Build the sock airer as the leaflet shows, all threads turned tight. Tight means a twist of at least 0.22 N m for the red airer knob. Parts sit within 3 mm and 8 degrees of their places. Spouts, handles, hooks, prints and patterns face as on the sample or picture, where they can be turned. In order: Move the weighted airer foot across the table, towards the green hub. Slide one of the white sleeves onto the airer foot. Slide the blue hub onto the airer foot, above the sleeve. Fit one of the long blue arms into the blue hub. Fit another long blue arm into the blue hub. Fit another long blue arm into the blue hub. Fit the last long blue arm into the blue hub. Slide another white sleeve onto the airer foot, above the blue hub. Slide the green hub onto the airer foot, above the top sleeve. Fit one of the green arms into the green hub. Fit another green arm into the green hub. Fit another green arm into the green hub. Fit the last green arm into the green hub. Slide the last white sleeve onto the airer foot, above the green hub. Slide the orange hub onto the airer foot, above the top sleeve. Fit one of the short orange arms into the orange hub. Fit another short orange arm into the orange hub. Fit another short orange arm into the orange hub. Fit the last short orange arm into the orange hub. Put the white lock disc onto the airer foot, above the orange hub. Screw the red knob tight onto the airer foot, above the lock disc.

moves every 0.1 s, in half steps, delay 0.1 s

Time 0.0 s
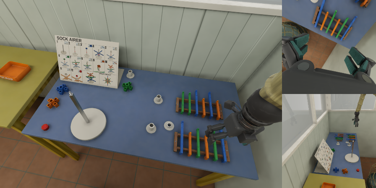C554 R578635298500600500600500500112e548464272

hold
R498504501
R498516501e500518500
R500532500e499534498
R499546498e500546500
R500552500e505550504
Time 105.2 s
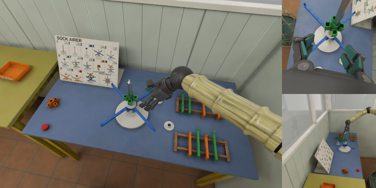C554 R512653350454587519539500592090e594569238

R572534454485544473460
R572532451484544474460
R572532451481544474460
R572532451478544477460
R572532451476544478479e505504479
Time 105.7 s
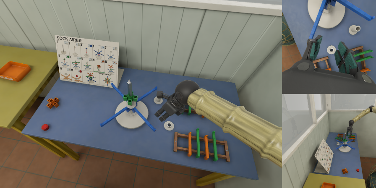C554 R533662337483597518573500568035e596565227

R572532451475546480500
R569532451474546484500
R569530451472544485500
R571532449469544488500
R571530449469544491500
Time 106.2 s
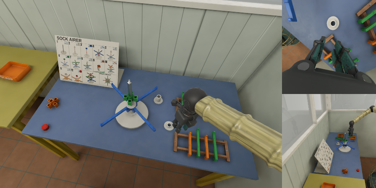C554 R553671323501600496595501531030e597566224

R569530451470544492500e501512499
R569530451469544494500
R562530452470542498500
R553524460476536501500
R540516470482526501500
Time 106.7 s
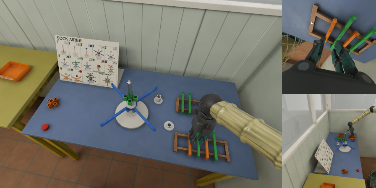C554 R571680310497595470600501491030e597568223

R526510481487516501500
R512504492492510500500
R503502497
hold
hold
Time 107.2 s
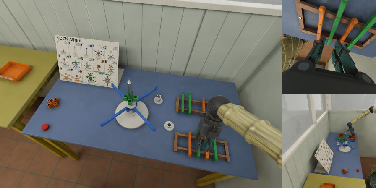C554 R574681307493593464598500482030e597569224

hold
R499512501
R499526501
R500540500e497516514
R500546500e497522514
R499538499e498514507
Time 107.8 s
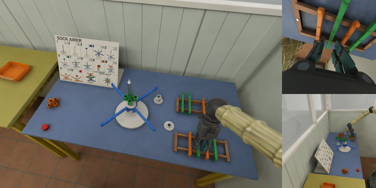C554 R575688307493593464598500482030e596572227

R497522500e498508507
R499508501e500502500
Re500500500
R499500499
R499500499500500500470
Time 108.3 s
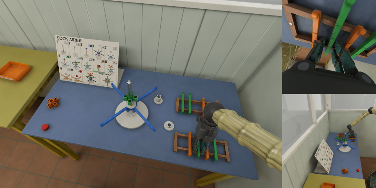C554 R575693307493593464598500482030e596573228

hold
hold
hold
hold
hold
R500488500
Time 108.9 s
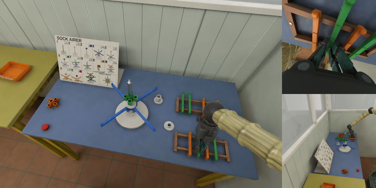C554 R575693307493593464598500482011e596573228

R499472501
R496450501
R487432501500496500500
R463426502500486500500
R436430506500478500500
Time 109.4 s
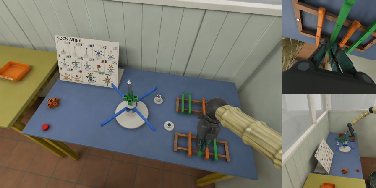C554 R573681307494593465599500485011e597568224

R416446511500470500500e497486520
R404462512497466500500e493490539
R399470513497464500500e490490551
R399470516500462500500
R402470519499462501500
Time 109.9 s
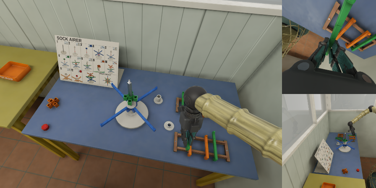C554 R548669310506593465599499516011e594564235

R402468524499464501500e480484572
R402470530500464500500
R403468534500462500500
R406468537499462501500e463480588
R406468540500462503500e457482588
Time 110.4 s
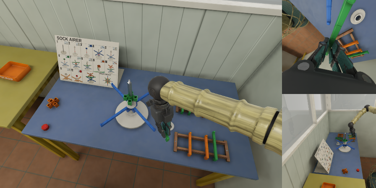C554 R521660318519593469586500550011e586559258

R408468543501462501500e453482587
R411468549500462500500e447482589
R414470552500462500500e440482588
R415468556500462500500e441480581
R418468559501462501500e439480575
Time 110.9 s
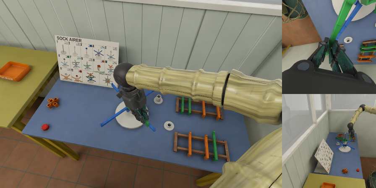C554 R497651331529593477562500578011e571554282

R421468565501462501500e436478572
R423470567500462500500e433482569
R425470569500462500500e433482563
R428472569501464501500e435484556
R436476569501466501500e441486548
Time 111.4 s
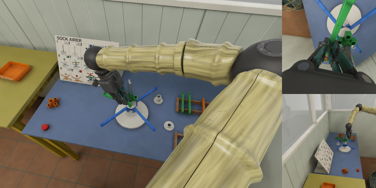C554 R475643350534593489530501595011e552548301

R465494559501470501500e461498532
R495512547503476500500e481504515
R515518524503486500500e499506501
R518516505500494500500e509508495
R513508499
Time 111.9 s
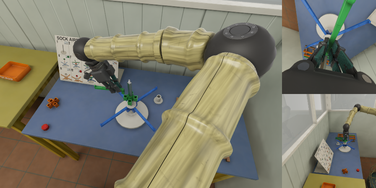C554 R470643362536593497509500600011e547549305

hold
hold
hold
R501500499
hold
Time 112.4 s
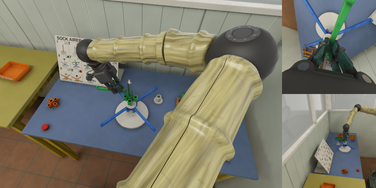C554 R471644362536593497509500600011e547549305

hold
R501500499
hold
R497500500
hold
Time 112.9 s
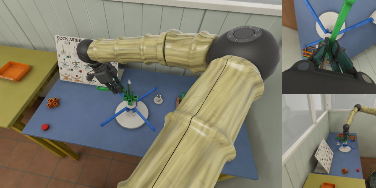C554 R472644361536593497509500600011e547549305

hold
R500506500
R499514499
R499518499
R497518500
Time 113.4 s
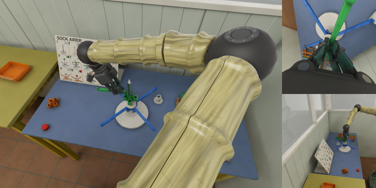C554 R471647361536593497509500600011e547550306

R497518500e500514503
R497516500e500516503
R500516500501500499500
R497518500
R497520500499500499500
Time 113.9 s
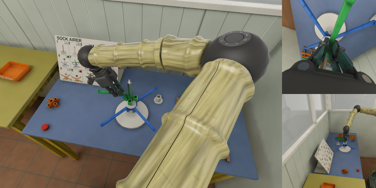C554 R471651361538593497509499600011e546552307

R499522499499500499500
R499524499500500500500
R499524499500500500500
R499522499500500500500e494518506
R497520500500500500500e500520503
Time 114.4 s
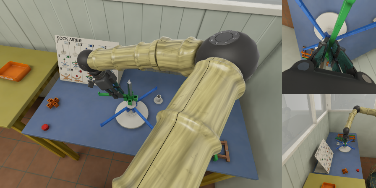C554 R471655362541591497509499600011e543554309

R499518499499500501500e503512500
R499518499
hold
hold
R499510499500500503510
R499502499500500503518
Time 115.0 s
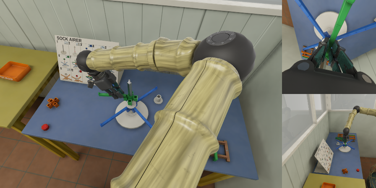C554 R471655361542591497509500600012e542554310

hold
R500490500
R496486498
R490478501e501494499
R479460504e496486501
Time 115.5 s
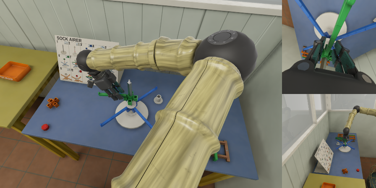C554 R470654361541591497509500600029e543553309

R474446508499504501500e484476507
R499454531499518501500e490482504
R533474557500532500500e500498500
R563500567501540501500e510514496
R578516561501544501500e517524492
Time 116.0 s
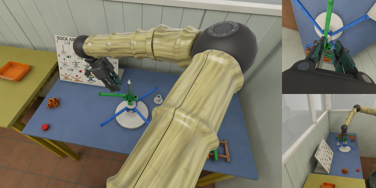C554 R472644370539591490525500597029e542551310

R588522546501546501500e522522488
R594528532501546501500e533528480
R599532517503544500500e539526474
R602536505501542499500e542524468
R600536501500542500500e540530470
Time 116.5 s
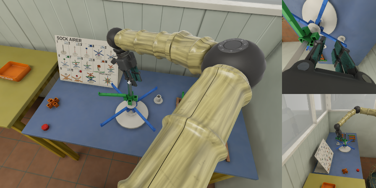C554 R497651380530592475564500577029e551558304

R599534502501542501500e540526467
R598534501503542500500e538522467
R598538498503542500500e533526471
R598536495501544499500e533530468
R598540490501544499500e535530464
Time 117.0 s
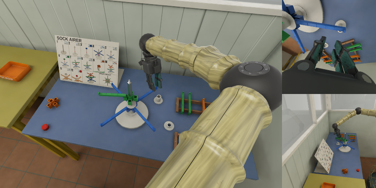C554 R525661380517593466589501545029e561566295

R592544484503542500500e533530465
R591542482503542500500e532528464
R590546475501542499500e531528463
R587546472501542499500e529526464
R576544472501538499500e526526464
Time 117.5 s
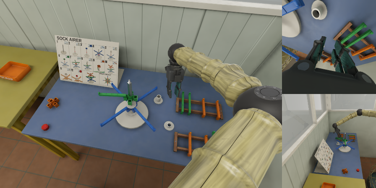C554 R551673375502593463600500505029e569574286

R563536476501530499500e520522472
R541524483503520500500e516514479
R523514489501512499500
R510504496501506499500
R503500497
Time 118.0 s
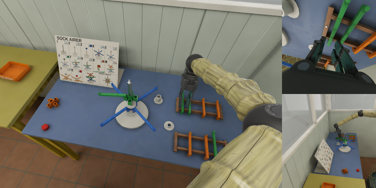C554 R564681370494593465599500483029e573578281

hold
R497498500
R497498503
hold
R497506500
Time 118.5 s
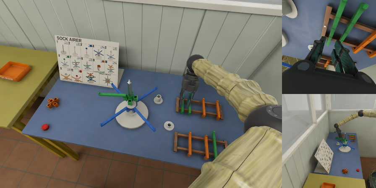C554 R565681370494594465598500482029e573578280

R499520499
R499534499
R500546500
R499544499e490528512
R497530500e494526506
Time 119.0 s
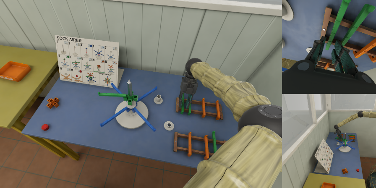C554 R564690370494593465598500483029e571582283

R499516499e497512503
Re500502500
hold
hold
R499498501500500500470
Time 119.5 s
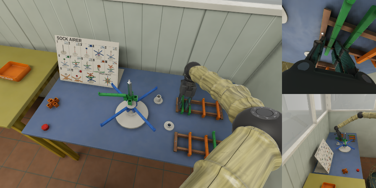C554 R564693370494593465598500482029e570584283

hold
hold
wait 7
R499498499
hold
hold
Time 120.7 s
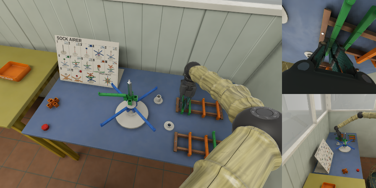C554 R564693370494593465598500482011e570584283

hold
R497486500
R497472500
R496450501
R490430501e513464488
R467418506e510460490
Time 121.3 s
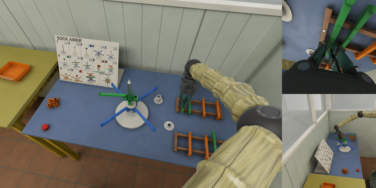C554 R564685370494594465598500483011e572578281

R443420510e503464500
R420432515497498500500e491470514
R408444516497496500500
R405450519500496500500
R406452518e481478524
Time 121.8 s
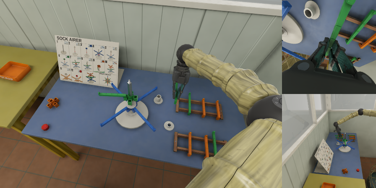C554 R545666373495593465599500485011e570568284

R403450517499498501500e477484528
R403452517499496501500e472480532
R403450520501496501500e471478533
R402450519500496500500e468480533
R403450517e464480537
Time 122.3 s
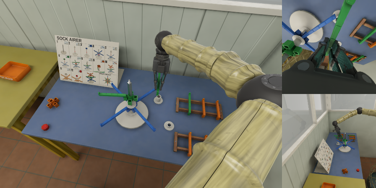C554 R518653378496594465599500488011e563563293

R405452516500498500500e462474536
R406456515501496501500e464476532
R411462508e467484529
R430482487e481492518
R451506469e500500500
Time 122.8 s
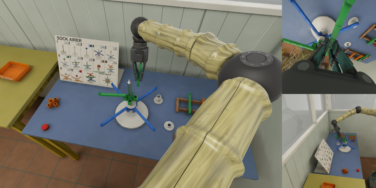C554 R493641382497594465600500490011e554557301

R474516467499500501500e509504492
R491514476e510506490
R497508489
hold
hold
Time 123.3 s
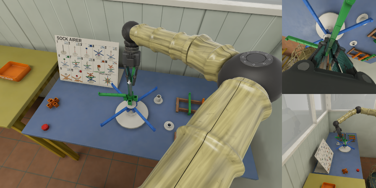C554 R488644375496593465600500490011e555559300

hold
hold
R501500499
hold
R501500499
R499500501
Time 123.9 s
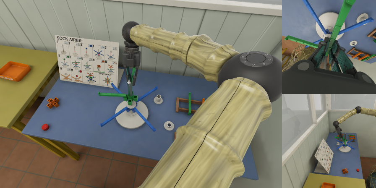C554 R488644375496593465600500490011e555559300

hold
hold
hold
R499506499
R500514500
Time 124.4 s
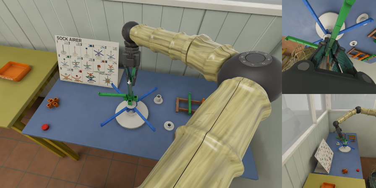C554 R488645375496593465600500490011e555559300

R500518500
R499518501
R499516501
R499516501
R500516500e498514504
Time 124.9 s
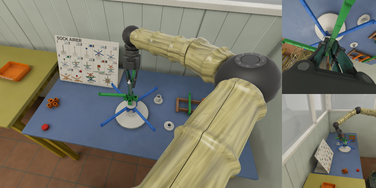C554 R488650376496593464600500491011e554561301

R500518500e498516504
R500524500500500500500e500514500
R499526499e499514501
R499524499497500500500e496514504
R499524499497500500500e494512506
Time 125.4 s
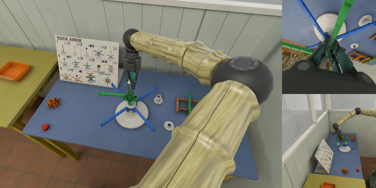C554 R488654376496592462600500491011e553564302

R499524499497500500500e496514504
R499520499
R499518499
hold
hold
R499510499503500500510
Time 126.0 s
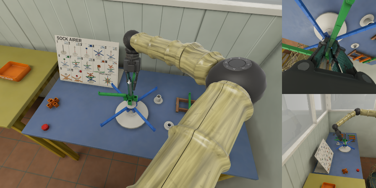C554 R488655376496591460600500491011e552565303

R499502499503500500518
R499500499
hold
R499496499500500500500
R500498500
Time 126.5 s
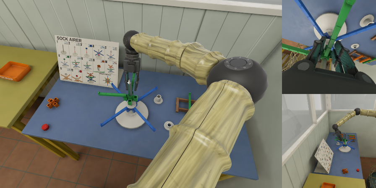C554 R488655376496592461600500491029e552565303

R503490506
R503478511
R502456523e493484504
R509444530e493482504
R542460521e509486492
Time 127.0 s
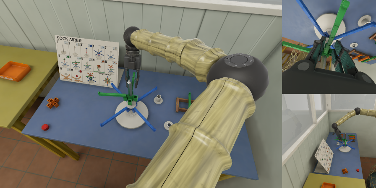C554 R489648380496592460600500491029e551561304

R578488503501502499500e530494474
R601514490501504499500e543504461
R605526483e546508456
R602532480501502501500e546516456
R599534483503504500500e542514457
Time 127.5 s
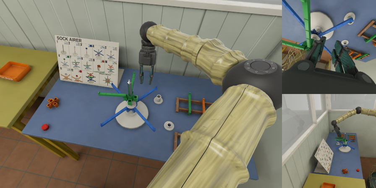C554 R512649379495592461599500489029e562563294

R599538483e536514460
R599540483501502499500e532518464
R598546481501502499500e528518468
R598548481501504499500e526524470
R594548482e522526471
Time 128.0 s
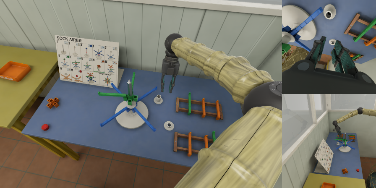C554 R540660374494593463599500486029e571568284

R592552484501502499500e516526479
R591558482501502499500e513526482
R588556485501502499500e510526482
R577550488501502499500e506528489
R564542489501502499500e504526490
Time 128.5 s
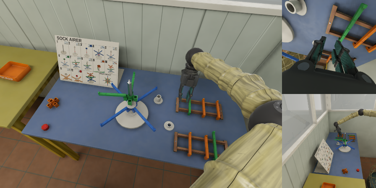C554 R566675370493593464599501483029e574576279

R544530491
R526516495
R510506499501500499500
hold
R500498500501500499500
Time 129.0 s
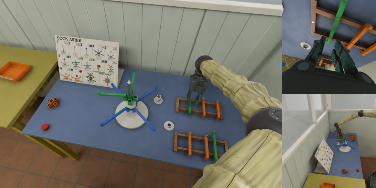C554 R575681368493593464598500483029e574578279

hold
R497502500
R497512500
R497526500
R499540499
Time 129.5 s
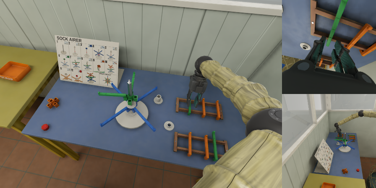C554 R575683368494593465598500483029e573580279

R500546500
R499536501
R497524500
R499510499e500512497
hold
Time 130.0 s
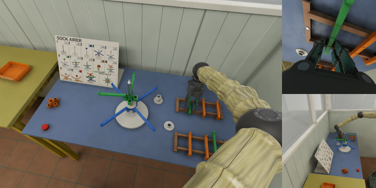C554 R575693368494593465598500483029e571585281

hold
R499498501500500500470
hold
hold
R499500499
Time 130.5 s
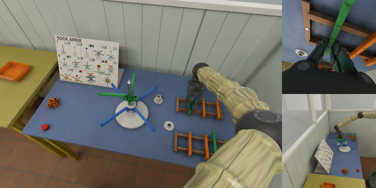C554 R575693368494593465598500483011e571585281

hold
hold
R499488499
R499474499
R497450500500502500500
R490430498500506500500
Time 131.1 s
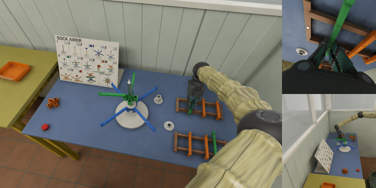C554 R575689368494593465598500482011e573581280

R469418496500520500500e522462474
R448416492500536500500e525464471
R428426488499546501500e523466467
R418440487499554501500
R413448487499556501500
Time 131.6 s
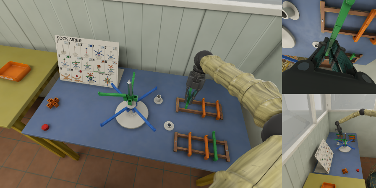C554 R562669366484594469589500455011e579570271

R411450485499558501500e521482461
R413448487500558503500
R414448485500558503500
R414446488500558503500
R413448487499556501500e515476466
